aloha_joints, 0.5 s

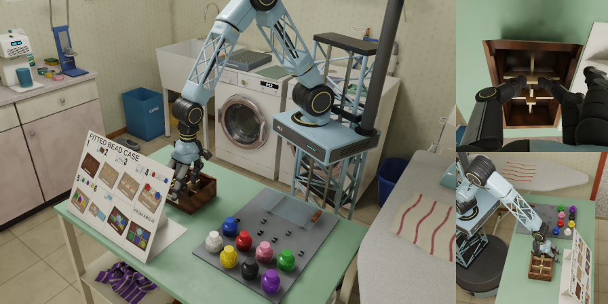R joints 10 30 15 115 -12 34 -10, 657 22 896, 4 2 -100, 93 37 5, 20, tips 0 -22 176, 30 105 171, 0 21 178, -30 105 171. Torso joints 469. Camera 1099 1036 1670, -45 -74 -51, -86 51 1
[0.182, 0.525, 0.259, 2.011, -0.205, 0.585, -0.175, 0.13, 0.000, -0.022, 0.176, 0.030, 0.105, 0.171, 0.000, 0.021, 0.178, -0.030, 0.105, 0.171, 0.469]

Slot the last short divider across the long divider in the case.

[0.171, 0.560, 0.245, 2.013, -0.218, 0.548, -0.165, 0.03, 0.000, -0.017, 0.174, 0.030, 0.105, 0.171, 0.000, 0.014, 0.176, -0.030, 0.105, 0.171, 0.469]
